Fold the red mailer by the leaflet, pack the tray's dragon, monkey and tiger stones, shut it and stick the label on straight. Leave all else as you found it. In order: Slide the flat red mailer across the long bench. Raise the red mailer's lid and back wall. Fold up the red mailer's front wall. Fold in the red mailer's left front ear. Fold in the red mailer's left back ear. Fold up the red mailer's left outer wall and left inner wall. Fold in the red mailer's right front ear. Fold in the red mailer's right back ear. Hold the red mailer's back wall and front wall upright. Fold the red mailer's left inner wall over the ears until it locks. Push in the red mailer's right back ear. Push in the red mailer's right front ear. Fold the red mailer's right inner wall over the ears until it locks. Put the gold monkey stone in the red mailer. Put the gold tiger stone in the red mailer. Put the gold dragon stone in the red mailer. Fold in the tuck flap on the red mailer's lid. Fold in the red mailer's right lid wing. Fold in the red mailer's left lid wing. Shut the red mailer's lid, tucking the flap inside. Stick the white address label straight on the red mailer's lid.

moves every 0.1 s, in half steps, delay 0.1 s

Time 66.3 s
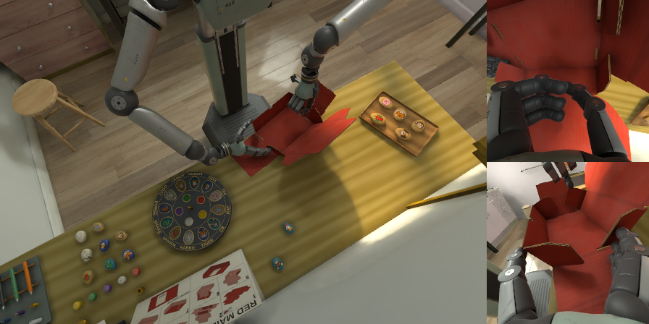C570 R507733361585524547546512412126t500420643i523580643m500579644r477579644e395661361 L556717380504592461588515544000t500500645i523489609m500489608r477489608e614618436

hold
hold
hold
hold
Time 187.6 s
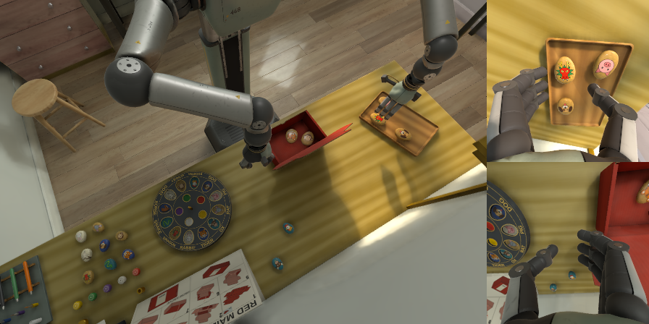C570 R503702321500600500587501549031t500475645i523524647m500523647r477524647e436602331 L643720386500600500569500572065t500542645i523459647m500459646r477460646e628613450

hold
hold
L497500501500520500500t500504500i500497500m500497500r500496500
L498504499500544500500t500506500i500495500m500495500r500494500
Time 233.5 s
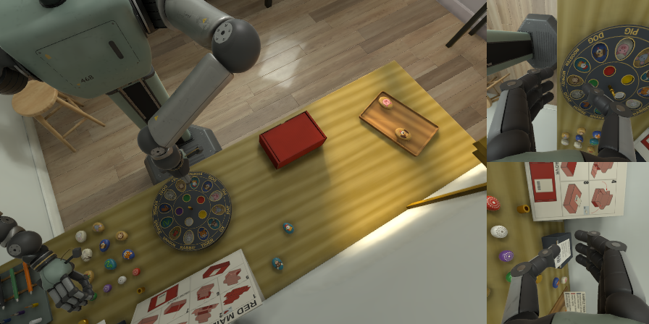C570 R369702212565541435520409463023t500479645i523520647m500520647r477520646e271632297 L437705314492599515548517414046t500533645i523469646m500469647r477469646e491595346

B501479500
B501486500
B500493500
hold
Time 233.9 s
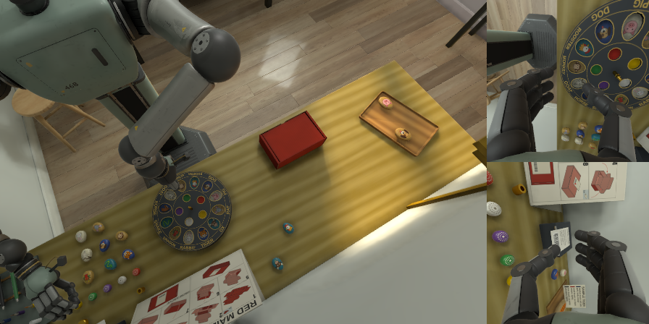C570 R360702207565541435520409463023t500479645i523520647m500520647r477520646e262632292 L428705309492599515548517414046t500533645i523469646m500469647r477469646e482595340

hold
hold
hold
R498502499498500499500m500499500
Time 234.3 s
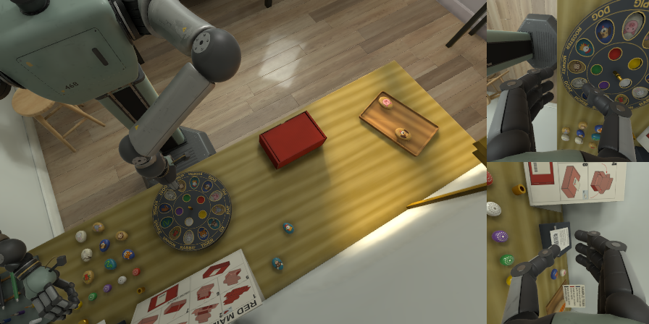C570 R361702208564541435520409463023t500479645i523520647m500520647r477520646e262632292 L428705309492599515548517414046t500533645i523469646m500469647r477469646e482595340

R501522494491500495500t500501500i500499500
R505544487484500491500t500504499i500497499m500497499r500498499
R505564478477500487500t500501500i500499500m500499500r500499500
R506574469472500484500
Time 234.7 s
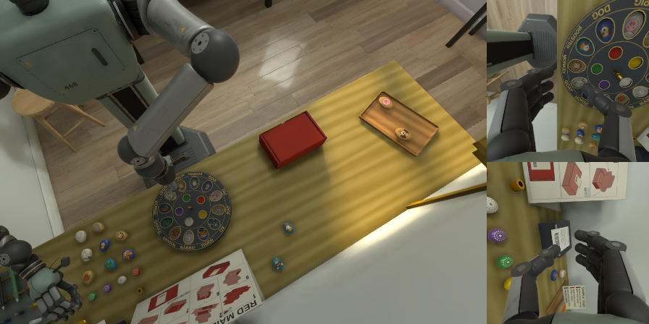C570 R360707205566535433517407468022t500479644i523519646m500519647r477519646e265636290 L428705309492599515548517414046t500533645i523469646m500469647r477469646e482595340

R511576465469500482500
R515566460469500485500i500501500m500501500
R523544455476500489500
R527514451486500492500i500499500m500498500r500499500
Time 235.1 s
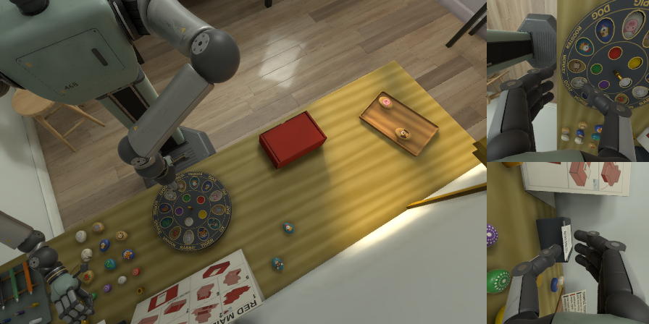C570 R363723196569512429506401489021t500480644i523519646m500518647r477519646e281658287 L428705309492599515548517414046t500533645i523469646m500469647r477469646e482595340

R524500461t500504500i500496500m500495500r500496500
R516496475
R507494488i500495500m500495500r500496500
R502496497t500504500i500495500m500495500r500496500
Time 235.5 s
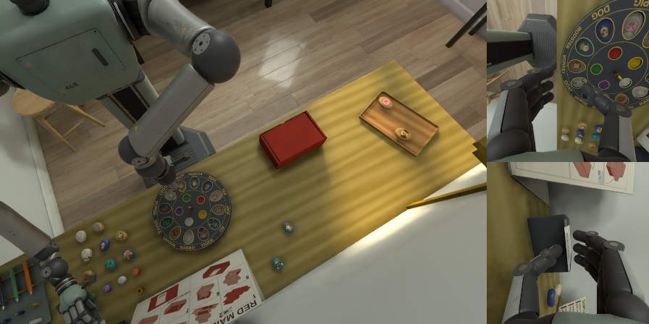C570 R368725187570505428502400495014t500483644i523516646m500515647r477516646e293666285 L428705309492599515548517414046t500533645i523469646m500469647r477469646e482595340

Rt500504500i500495500m500495500r500496500
Ri500495500m500495500r500496500
Rt500504500i500495500m500495500r500495500
Rt500504501i500495500m500495500r500495500
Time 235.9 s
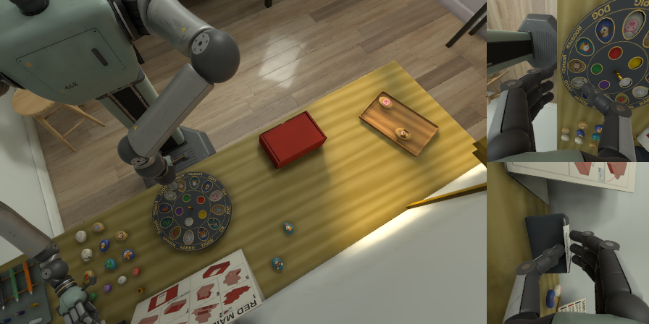C570 R368725187570505428502400495006t500486644i523511646m500510647r477512646e294667285 L428705309492599515548517414046t500533645i523469646m500469647r477469646e482595340

Ri500495500m500495500r500495500
Rt500504500i500496500r500495500
Rt500505500m500499500
Rt500506497i500498499m500496498r500498499
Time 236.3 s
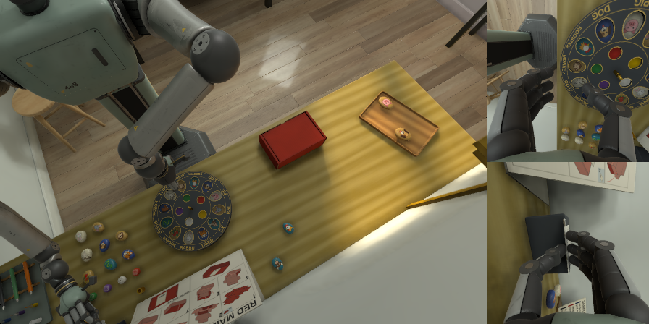C570 R368725187570505428502400495000t500489645i523506647m500506647r477507647e294666285 L428705309492599515548517414046t500533645i523469646m500469647r477469646e482595340

Rt500511494i500495497m500493496r500496497
Rt500516491i500492496m500490495r500493496
Rt500515492
Rr500493497
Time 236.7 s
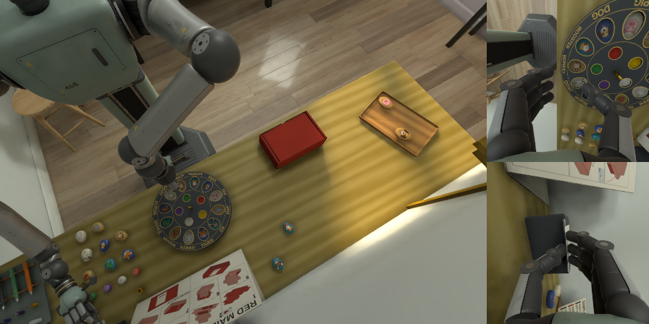C570 R368725187570505428502400495000t500491644i523505646m500505647r477506646e294666285 L428705309492599515548517414046t500533645i523469646m500469647r477469646e482595340

R499492506 L500498504493500496500t500497500i500503500m500504500r500503500
R496476511r500493497 L500498504477502487500t500493500i500506500m500507500r500506500
R492458518i500493497 L499498506469502482500t500490500i500510500m500510500r500509500
R487442523503500502500t500512494m500490496 L498498508470502483500t500488500i500511500m500511500r500511500
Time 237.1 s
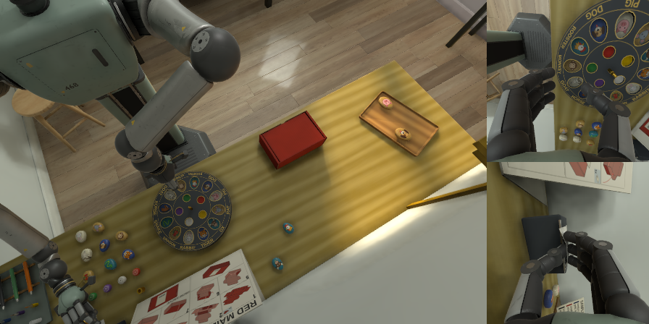C570 R367722188569505428502400495000t500494643i523501645m500505647r477503645e291665285 L428705309498600504548505412038t500529645i523473646m500473647r477473646e482594341

R487432523507500504500m500488495r500497499 L499498506476500489500t500494500i500504500m500504500r500504500
R487430523509500505500 Lt500494498i500503499m500504499r500503499
R491430525510500508500t500510496r500499500 Lt500499500i500501500m500502500r500501500
R493430526512500507500 Lt500496500i500504500m500505500r500504500
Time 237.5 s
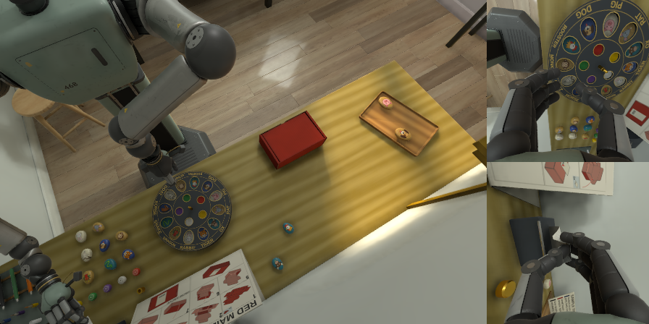C570 R364708193569511428505401489000t500494643i523498643m500507647r477500644e278652286 L428705309505599491547490413022t500521644i523480646m500481647r477480646e480592340

R506438535516500509500 Lm500504500
R530452549523500513500t500510495i500499500m500485494 L500498504i500504500r500504500
R540464552523500513500 Lt500493498i500503499m500504499r500503499
R530478537517500510500 L501498503t500499500i500501500m500501500r500500501
